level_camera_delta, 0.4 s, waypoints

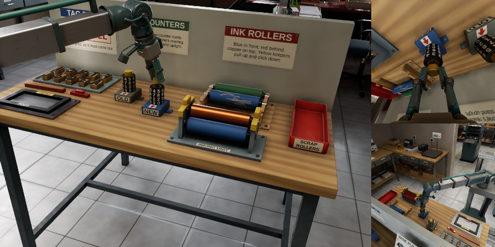R -82 403 1085, 24 95 21, -65 0 76, 26. Base. Camera 1388, 2 47 88, 100 -4 0

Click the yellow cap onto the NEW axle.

R500506500500500500474
